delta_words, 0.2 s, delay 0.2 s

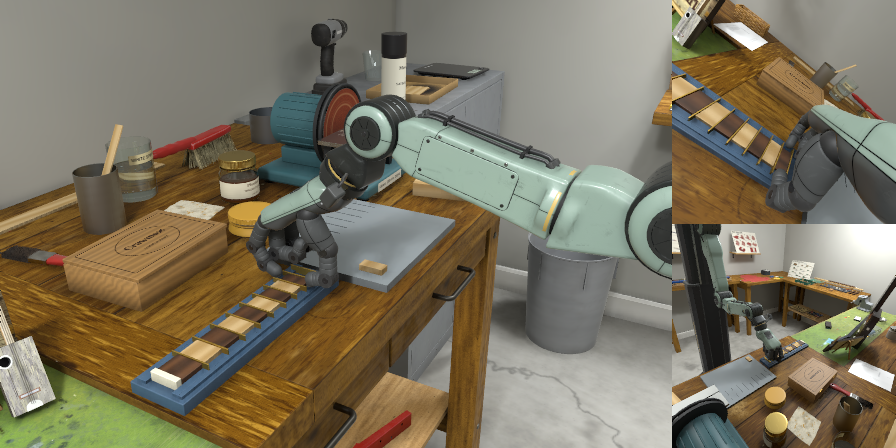R -67 441 786, 0 100 -3, -86 1 51, 25, tips 23 26 128, 22 87 131, 8 52 88, -13 49 78. Base. Camera 463, -1 41 91, 100 2 0

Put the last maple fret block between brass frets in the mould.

R right 1 up 13t499500500i500500499m500499501r500500502 B500500500
